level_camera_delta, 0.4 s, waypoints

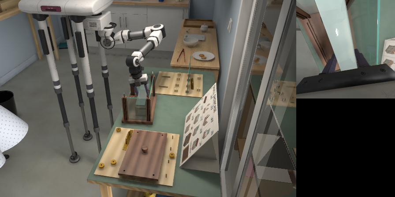R -47 836 1342, 24 97 -2, 97 -24 -11, 54. Base. Camera 965, -1 55 84, 100 1 0

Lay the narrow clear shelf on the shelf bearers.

R500525500500500501490
